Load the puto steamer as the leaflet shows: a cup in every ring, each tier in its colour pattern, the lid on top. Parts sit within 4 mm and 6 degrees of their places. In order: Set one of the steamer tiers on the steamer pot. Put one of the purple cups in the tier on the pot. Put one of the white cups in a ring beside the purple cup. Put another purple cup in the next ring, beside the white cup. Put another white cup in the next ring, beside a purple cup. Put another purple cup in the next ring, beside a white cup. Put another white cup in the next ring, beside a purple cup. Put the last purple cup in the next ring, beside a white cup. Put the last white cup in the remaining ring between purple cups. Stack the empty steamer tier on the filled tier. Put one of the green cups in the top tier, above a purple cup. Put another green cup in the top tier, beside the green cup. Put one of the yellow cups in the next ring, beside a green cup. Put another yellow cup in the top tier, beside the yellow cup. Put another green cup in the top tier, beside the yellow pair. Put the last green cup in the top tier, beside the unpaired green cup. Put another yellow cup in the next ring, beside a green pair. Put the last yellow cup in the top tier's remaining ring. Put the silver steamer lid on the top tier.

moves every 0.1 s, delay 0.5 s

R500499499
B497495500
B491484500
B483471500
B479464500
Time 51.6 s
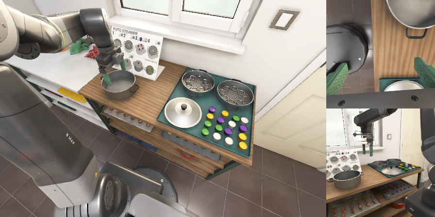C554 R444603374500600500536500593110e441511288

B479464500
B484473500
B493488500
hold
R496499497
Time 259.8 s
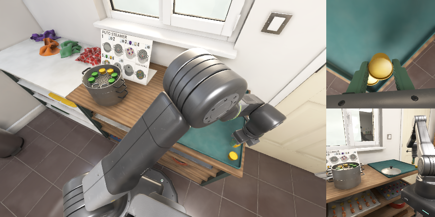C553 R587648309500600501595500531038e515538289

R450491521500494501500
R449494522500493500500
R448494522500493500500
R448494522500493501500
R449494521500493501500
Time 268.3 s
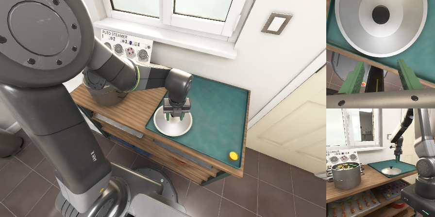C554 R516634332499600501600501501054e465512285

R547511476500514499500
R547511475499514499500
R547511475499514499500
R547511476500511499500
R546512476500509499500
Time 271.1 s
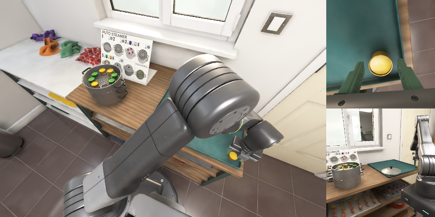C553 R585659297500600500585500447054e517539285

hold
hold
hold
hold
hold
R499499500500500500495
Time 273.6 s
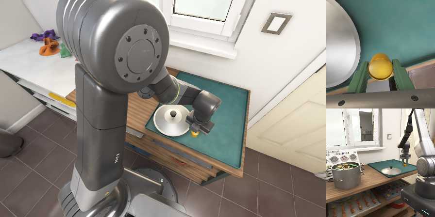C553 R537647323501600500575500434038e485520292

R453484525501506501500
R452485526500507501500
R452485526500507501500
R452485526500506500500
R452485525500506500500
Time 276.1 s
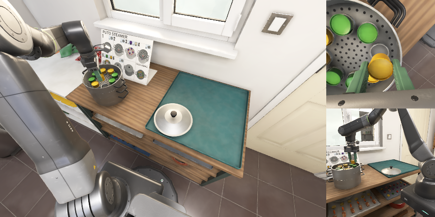C554 R414618390500600500531500405038e427521306

hold
R501499498
R502499498
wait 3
R500511499
R499524498
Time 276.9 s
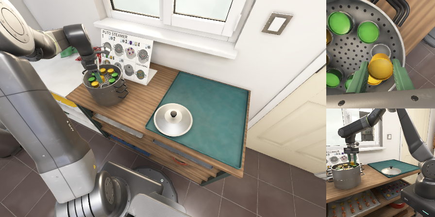C554 R413620390500600500531500405038e426521307

R499527499
R500521499500500500500
R500512499
R500504498500500500511
R500500498
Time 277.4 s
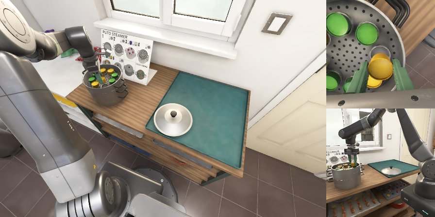C554 R413624390500600500531500405038e426522308

hold
hold
hold
hold
R501486499
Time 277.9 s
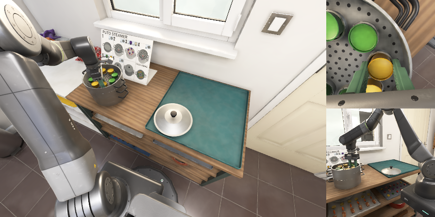C554 R413632390500600500531500405040e425525311

R502471499
R507458496
R514453494500500500509
R527460489
R540473485
R547491482
R550506480
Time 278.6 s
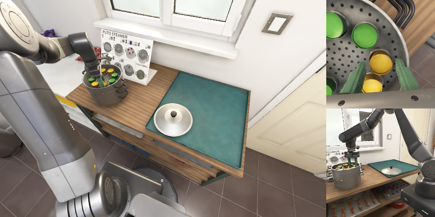C554 R413626390500600500531500405049e426523309

R550515480
R549517481
R549517482
R549518481
R549518481
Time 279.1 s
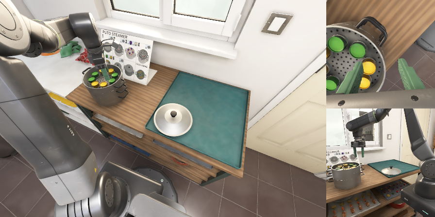C554 R427609385500600500531500405058e435515298

R549518481
R549518481
R549518481
R548517482
R548518482
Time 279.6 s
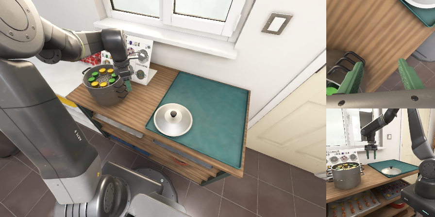C554 R458619374499600500531500405058e445513295

R548518482
R548519481
R545519483
R539519485
R528518489
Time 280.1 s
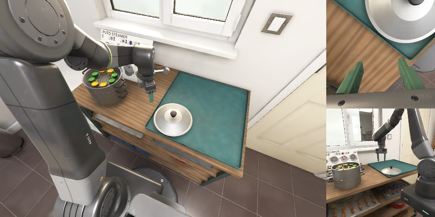C554 R485629364499600500531500405058e455514296

R517515493
R508508496
hold
hold
hold
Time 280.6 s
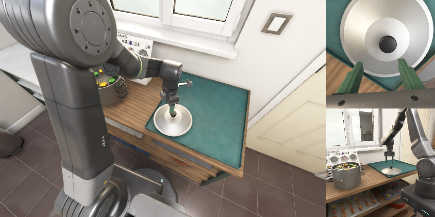C554 R510640355499600500531500405058e468518301

hold
hold
R497500500
hold
R498499500
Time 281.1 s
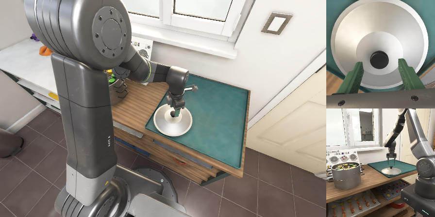C554 R515644353500600500531500405058e471520303

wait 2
R499511500
R499521500
R499523500
R499518499
R499510499
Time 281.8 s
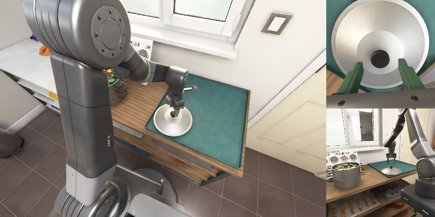C554 R515644353500600500531500405058e471520303

hold
hold
R499500500500500500460
R499500500500500500460
R499499499500500500460
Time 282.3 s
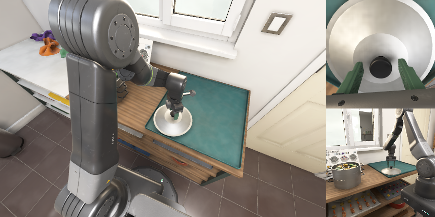C554 R515653353500600500531500405058e474524308

R499499499
hold
R499499500500500500464
hold
hold
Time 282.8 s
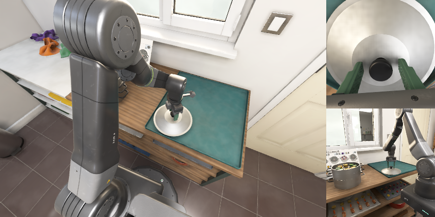C554 R515654353500600500531500405058e474525309

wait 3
R499487499
R499473499
R497458500
R494450502
R490447504
R486449506
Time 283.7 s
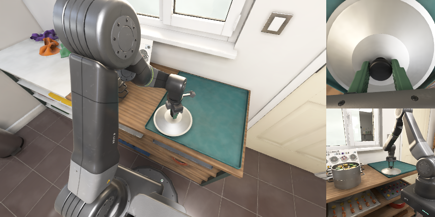C554 R514654353500600500531500405035e474525309

R479453510
R471458514
R463468518
R457478520
R454488522
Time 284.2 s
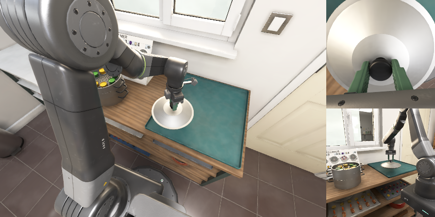C554 R512632354500600500531500405035e467516297

R452493523501500500500
R452496523
R452496523
R452497523
R452497523
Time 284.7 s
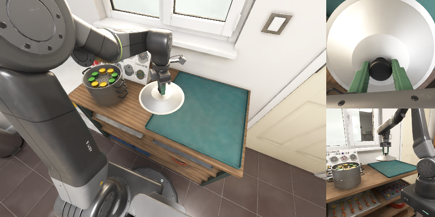C554 R495612362500600499531499405035e457512289

R452496523
R452496523
R452497523
R452497523
R452496523
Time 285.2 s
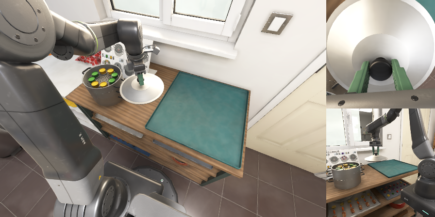C554 R469610375500600500531500405035e448513294

R453496523
R453496523
R453497522
R456499521
R461502519
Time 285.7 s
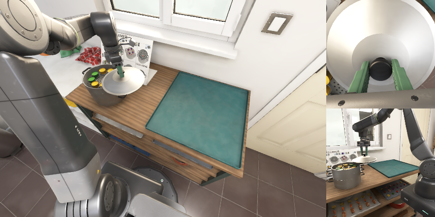C554 R446609387500600500531500405035e439517302

R471505513
R482506508
R492503503
hold
hold
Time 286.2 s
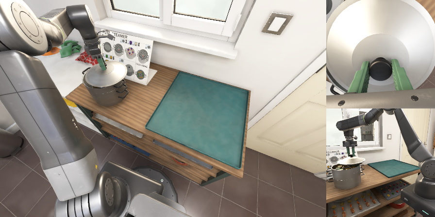C554 R417608402500600500531500405035e428525312

hold
hold
hold
R502498498
hold
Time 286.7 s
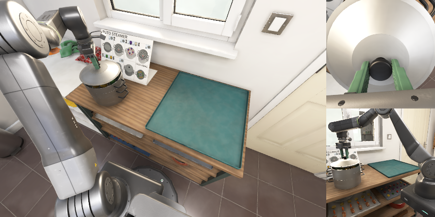C554 R408610406500600500531500405035e423529317

R502498498
hold
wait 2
R500504499
R500510499
R501510499
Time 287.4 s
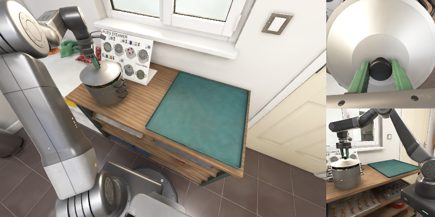C554 R408610406500600500531500405035e423529317

R501507498
R501504498
R500503499
hold
R501501498
hold
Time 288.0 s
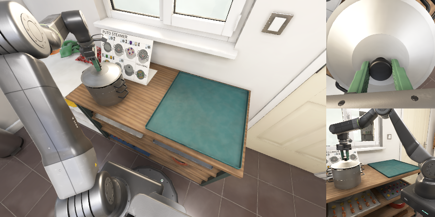C554 R408614406500600500531500405035e423530317

hold
R500498499
hold
hold
hold
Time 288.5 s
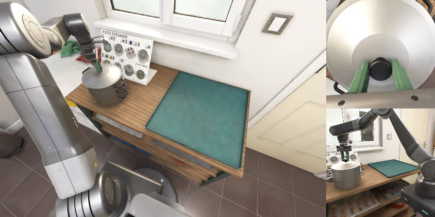C554 R408616406500600500531500405035e423530318

R501499499500500500535
hold
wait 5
R500491498
R500481498
R501469497
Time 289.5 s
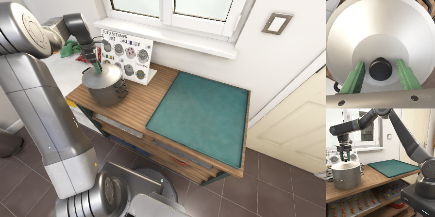C554 R408616406500600500531500405052e423530318

R502460494500500500540
R504459484
R506464473
R508474467
R509484466
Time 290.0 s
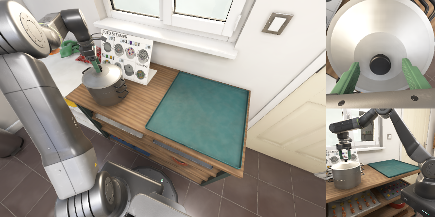C554 R408611406500600500531500405070e423529317

R508492471
R505496478
R503498488
hold
hold
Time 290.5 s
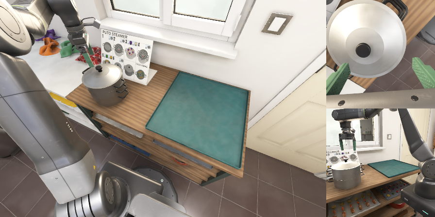C554 R411593394500600500531500405110e427520305

hold
R500499498
hold
hold
hold
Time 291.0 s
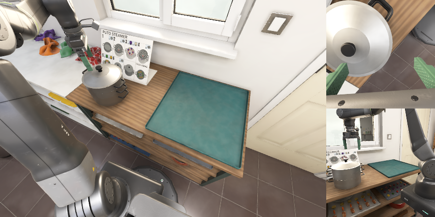C554 R413591387500600500531500405110e430516297

hold
hold
hold
hold
hold
hold
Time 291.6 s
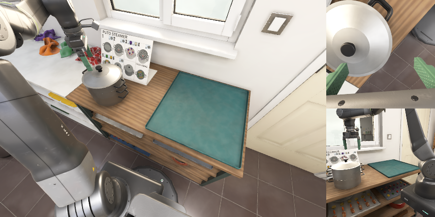C554 R413591386500600500531500405110e430516297

hold
hold
hold
hold
hold
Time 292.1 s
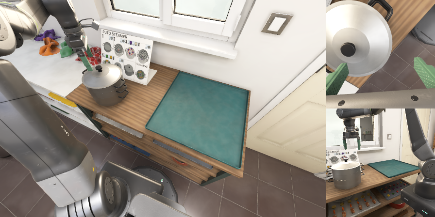C554 R413591386500600500531500405110e430516297

done
